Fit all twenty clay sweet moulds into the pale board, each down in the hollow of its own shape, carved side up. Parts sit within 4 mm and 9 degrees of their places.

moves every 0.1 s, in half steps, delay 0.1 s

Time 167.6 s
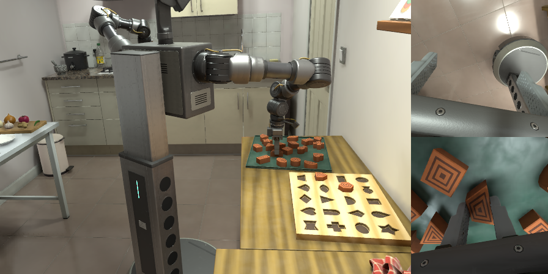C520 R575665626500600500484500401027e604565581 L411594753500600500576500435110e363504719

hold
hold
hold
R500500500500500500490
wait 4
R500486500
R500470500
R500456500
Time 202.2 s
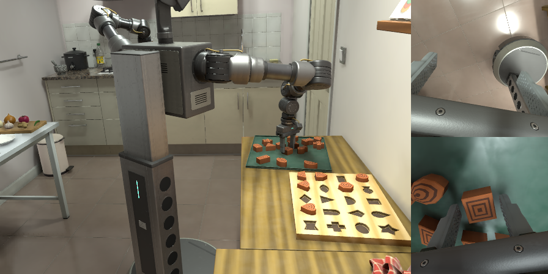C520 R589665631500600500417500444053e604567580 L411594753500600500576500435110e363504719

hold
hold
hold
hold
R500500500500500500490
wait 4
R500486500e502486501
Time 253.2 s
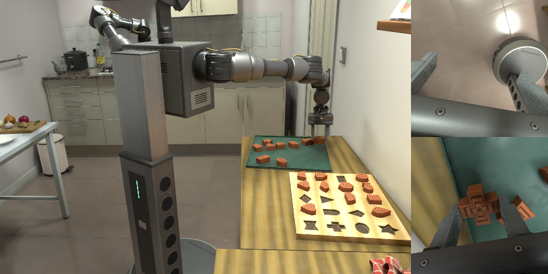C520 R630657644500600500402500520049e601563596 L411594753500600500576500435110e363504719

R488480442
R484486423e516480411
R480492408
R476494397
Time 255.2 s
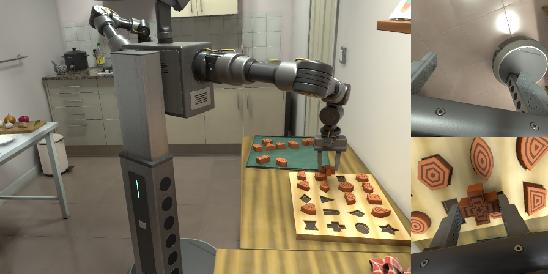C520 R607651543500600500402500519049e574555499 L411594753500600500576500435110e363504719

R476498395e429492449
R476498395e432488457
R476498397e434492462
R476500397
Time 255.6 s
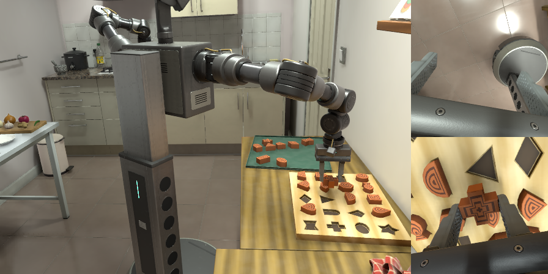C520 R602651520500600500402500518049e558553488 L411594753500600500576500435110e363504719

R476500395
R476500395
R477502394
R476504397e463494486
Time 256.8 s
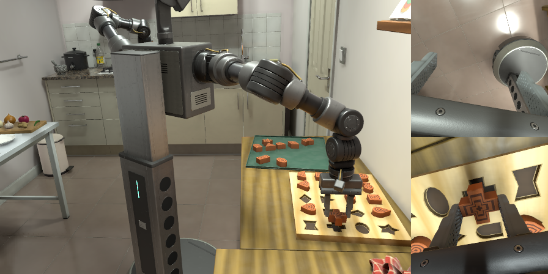C520 R592655474500600500401500517049e540551480 L411594753500600500576500435110e363504719

hold
R499504502495500502500
R499508502488500501500
R500514500
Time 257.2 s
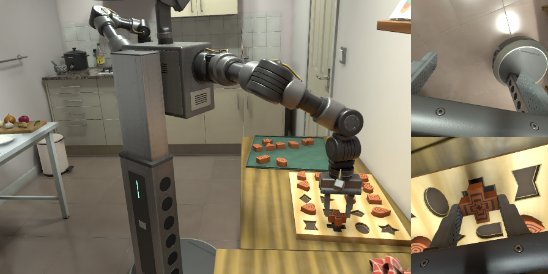C520 R592655474500600499401500517049e541551480 L411594753500600500576500435110e363504719

R500518500
R500522500
R500522500
R500516500
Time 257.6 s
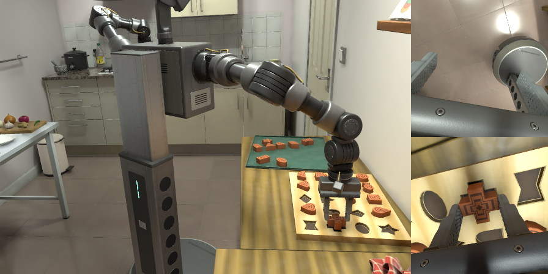C520 R592659474500600495401501517049e542553481 L411594753500600500576500435110e363504719

R500510500
R499506502
hold
R500500500
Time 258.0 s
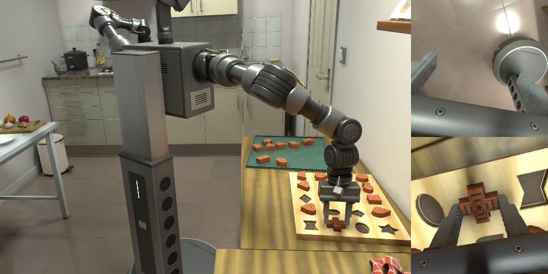C520 R592662474500600495401501517049e543555481 L411594753500600500576500435110e363504719

hold
R500500500500500500510
R500500500
hold
hold
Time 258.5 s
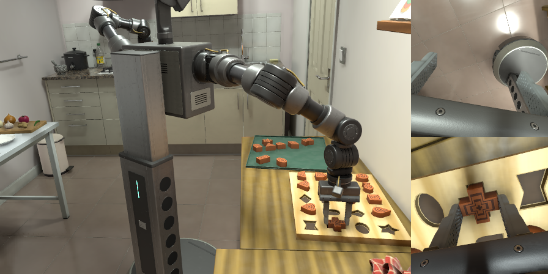C520 R592662474500600495401501517054e543555481 L411594753500600500576500435110e363504719

R500496500
R500478500
R501460503
R502456516
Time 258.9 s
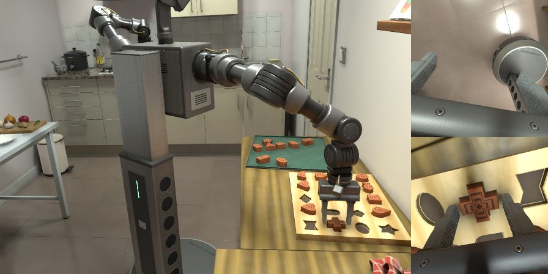C520 R592660474500600495401501517059e543554481 L411594753500600500576500435110e363504719

R504464535500498500503
R510474561500494500500e504492502
R514484583501492503500e517500505
R517492600502492501500e528506510
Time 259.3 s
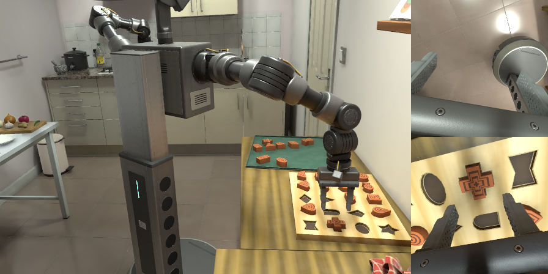C520 R593652482500600495401501515062e542549480 L411594753500600500576500435110e363504719

R517496608502492501500e539506515
R518496613502492501500e551506523
R518500613502490501500e560510529
R519500616502490501500e565514536
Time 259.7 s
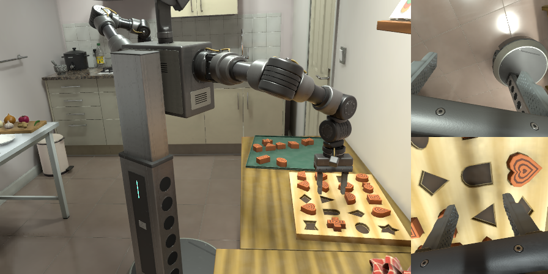C520 R596651504500600495400500509062e550550484 L411594753500600500576500435110e363504719

R518500613502492501500e566514538
R517500615502490501500e572514545
R518500613502490501500e576510551
R517500615502490501500e578510561
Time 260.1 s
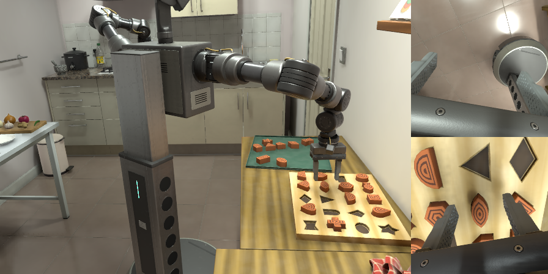C520 R600651529500600496400500502062e564553492 L411594753500600500576500435110e363504719

R516500612500492500500e577512569
R518498613500492500500
R518500613502490501500
R518500613502490501500
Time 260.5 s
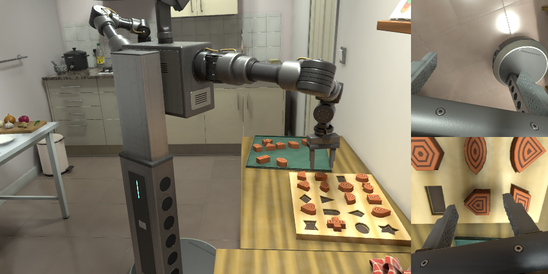C520 R604651553500600496400500495062e581555507 L411594753500600500576500435110e363504719

R518500613502490501500
R517500615502490501500
R518500613502492501500
R519498616503492499500e546498604
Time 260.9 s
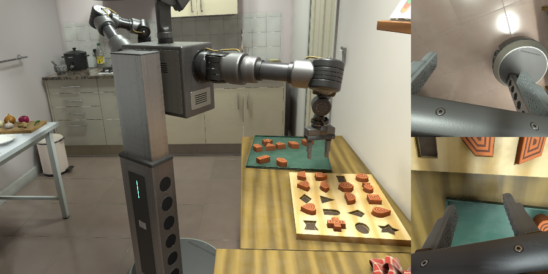C520 R608651577499600497401499488062e595557526 L411594753500600500576500435110e363504719

R520498614501490498500e538498607
R518498611501490498500e530500605
R515502614502490501500
R517500615502490501500
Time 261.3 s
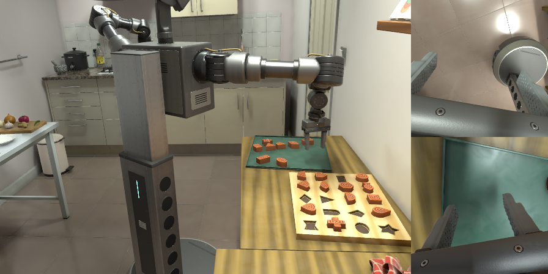C520 R612651602500600498402500481062e603558549 L411594753500600500576500435110e363504719

R518500611500490500500
R517500610501492498500
R515500614503492499500e496494612
R518502613503492499500e488488615
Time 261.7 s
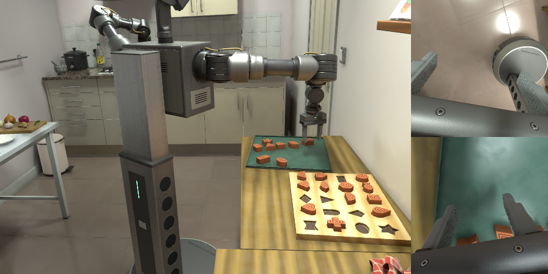C520 R616651626500600498403499474062e605559573 L411594753500600500576500435110e363504719

R519504609503490499500e483496617
R516512597501490498500e473506604
R513520580501492498500
R509528550
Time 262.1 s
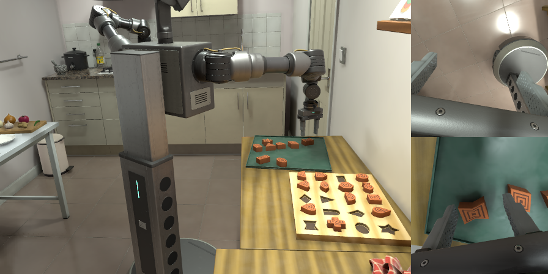C520 R619652650500600500405500468062e601558597 L411594753500600500576500435110e363504719

R505530528
R503520512503498499500
hold
R501500498500500500500
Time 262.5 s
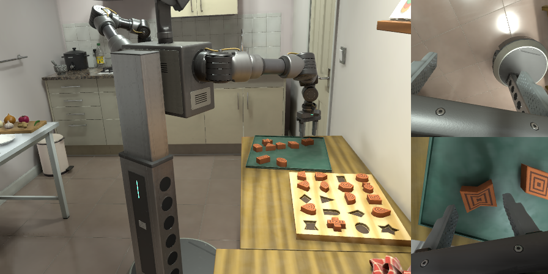C520 R620658658500600500406500466062e597563607 L411594753500600500576500435110e363504719

hold
hold
R500514500
R500528500
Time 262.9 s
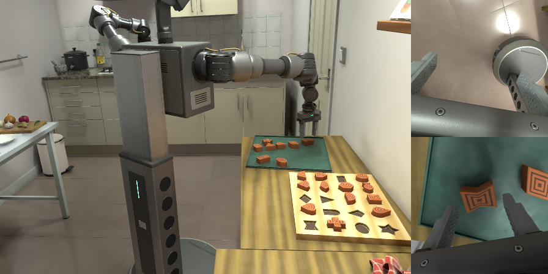C520 R620658657500600500406500466062e597563607 L411594753500600500576500435110e363504719

R500532500
R500526500
R500516500
R500508500
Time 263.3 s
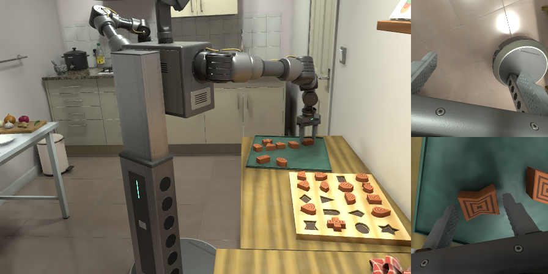C520 R620664658500600500406500466062e596566609 L411594753500600500576500435110e363504719

hold
hold
R500500500500500500477
hold
hold
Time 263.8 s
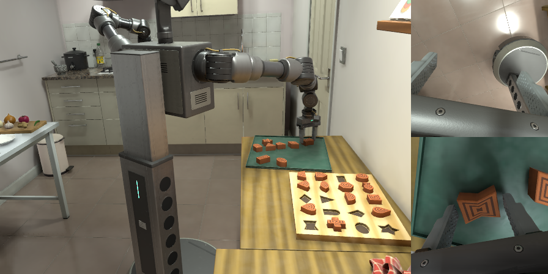C520 R620665658500600500406500466062e596567609 L411594753500600500576500435110e363504719

hold
hold
hold
R500486500500500500490
R500472500
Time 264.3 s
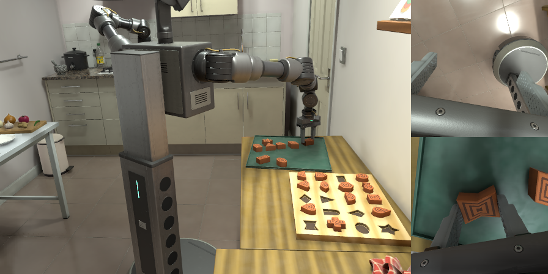C520 R620665658500600500406500466047e596567609 L411594753500600500576500435110e363504719

R501456498
R498448495
R494454484500498500500
R490466467500494500500
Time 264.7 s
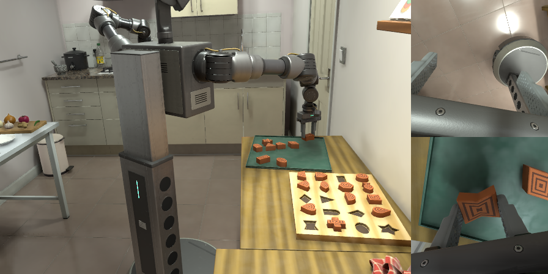C520 R620657657500600500406500466047e598562606 L411594753500600500576500435110e363504719

R486480443500490500500
R481486424500488500500
R476492406499486502500e522484400
R473494398499484502500e518484396
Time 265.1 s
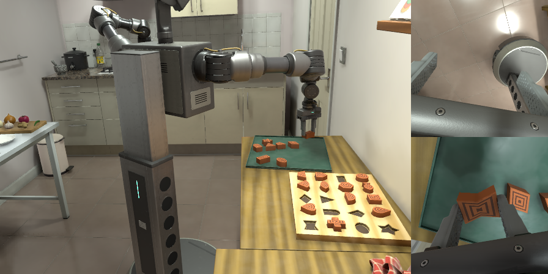C520 R617651647501600500408501460047e603558593 L411594753500600500576500435110e363504719

R472496396499482502500e511486396
R471498393499482502500
R471500393500482500500
R473502394500482500500
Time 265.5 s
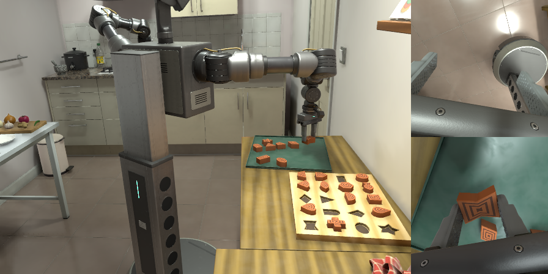C520 R612650624500600500414500448047e605555570 L411594753500600500576500435110e363504719

R474500396499484502500
R472500396499484502500
R471500397500482500500
R472500396500482500500
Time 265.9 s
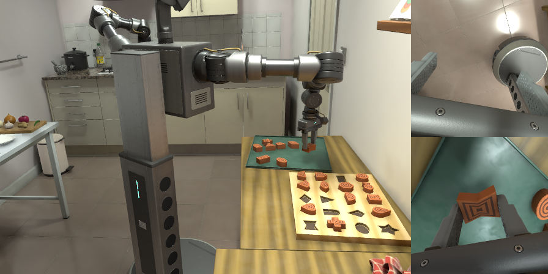C520 R606651602500600500422500438047e603556547 L411594753500600500576500435110e363504719

R474500396499484502500
R473500394499484502500
R472500396500482500500
R472498396498482499500
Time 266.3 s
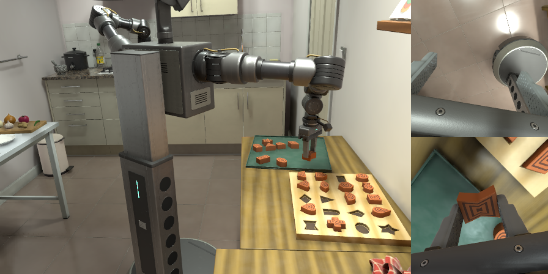C520 R600651579500600500430500428047e594556524 L411594753500600500576500435110e363504719

R472498396498484499500
R474500396500484500500e418506409
R472500396500482500500
R472500396500482500500e409494418
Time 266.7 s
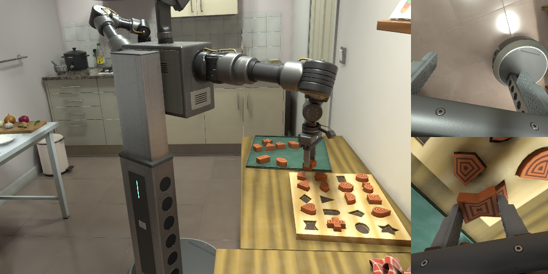C520 R594651557500600500440500420047e579557504 L411594753500600500576500435110e363504719

R472500396500484500500e412484432
R472500396500484500500e409482440
R474498396498482499500e406486445
R474498396498482499500e411490454
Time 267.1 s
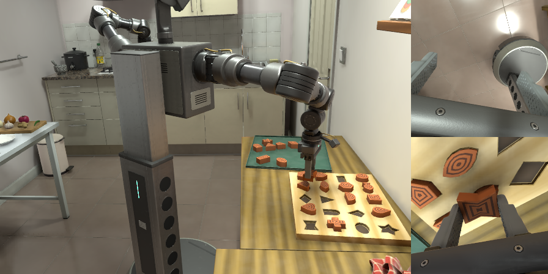C520 R588651534500600501451500413047e559555488 L411594753500600500576500435110e363504719

R472500396500482500500e413488464
R472500396500482500500e419484471
R472500396500482500500e422482474
R472500396498484499500e433488483
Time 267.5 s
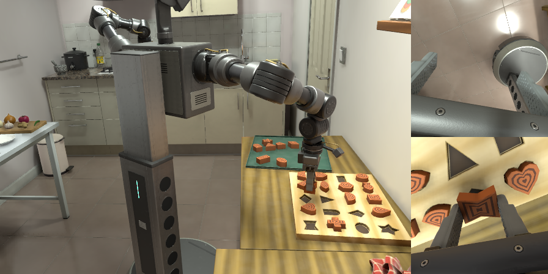C520 R582651512500600500463500407047e540552480 L411594753500600500576500435110e363504719

R472502396498484499500e438486486
R473502398500482500500e451486491
R478506411500484500500e463492495
R482512428498486499500
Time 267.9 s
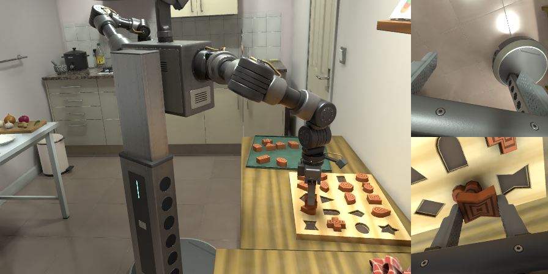C520 R576651489500600500475500403047e527548476 L411594753500600500576500435110e363504719

R487514450498490499500
R492516473500494500500
R499512488
hold
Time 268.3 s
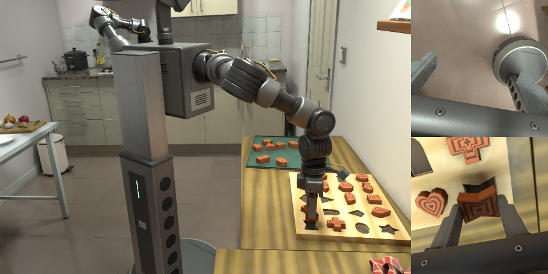C520 R573654478500600500482500402047e523549476 L411594753500600500576500435110e363505719

hold
hold
R497514501
R497528501
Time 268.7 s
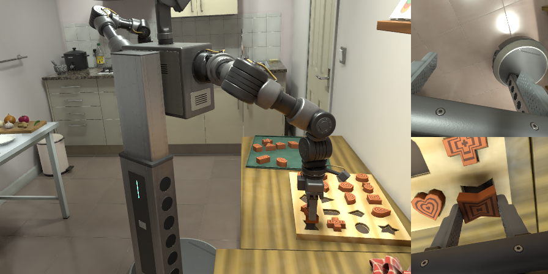C520 R573655477500600500483500402047e523550476 L411594753500600500576500435110e363505719

R500532500
R500526500
R500518500
R500512500
